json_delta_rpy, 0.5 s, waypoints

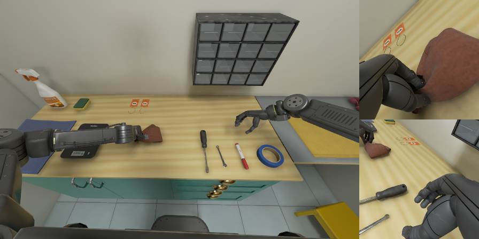R 493 -271 1041, -28 34 -90, 77 64 0, 40, tips 13 13 104, 18 66 106, 3 65 105, -11 66 102, -23 68 92. L 504 228 916, 0 0 -100, -99 -15 0, 3, tips 12 -30 105, 18 -45 106, 4 -46 105, -11 -40 103, -24 -40 92. Base. Head 2 49. Camera 132 2 1500, 66 2 -75, 3 -100 0

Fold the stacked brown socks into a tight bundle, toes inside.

{"right": {"position": {"x": -0.2, "y": -0.1, "z": 0.1}, "thumb": {"thumb_x": -0.1, "thumb_y": -0.1, "thumb_z": -0.2}, "index": {"index_x": 0.1, "index_y": 0.3, "index_z": -0.3}, "middle": {"middle_x": -0.1, "middle_y": 0.7, "middle_z": -0.3}, "ring": {"ring_x": -0.2, "ring_y": 0.0, "ring_z": 0.2}, "little": {"little_x": 0.2, "little_y": -0.6, "little_z": -0.1}}, "left": {"position": {"x": 35.8, "y": 1.6, "z": 40.4}, "rotation": {"roll": 0.1, "pitch": 0.1, "yaw": -12.5}, "grip": 0.00, "thumb": {"thumb_x": 5.2, "thumb_y": -39.0, "thumb_z": -21.6}, "index": {"index_x": -2.0, "index_y": 21.7, "index_z": -10.8}, "middle": {"middle_x": 0.6, "middle_y": 9.5, "middle_z": -5.2}, "ring": {"ring_x": 0.5, "ring_y": 0.9, "ring_z": -0.8}, "little": {"little_x": 0.0, "little_y": 0.1, "little_z": 0.0}}}
